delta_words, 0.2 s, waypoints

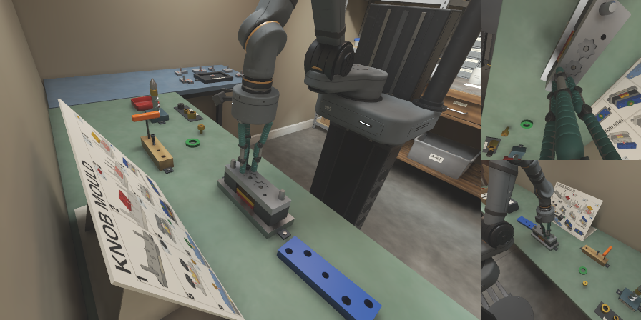R 45 358 522, 0 100 1, 29 1 -96, 20. Base. Camera 1266, 4 55 83, 100 -7 0

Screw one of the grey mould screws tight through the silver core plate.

R right 0 close 20 B500500500
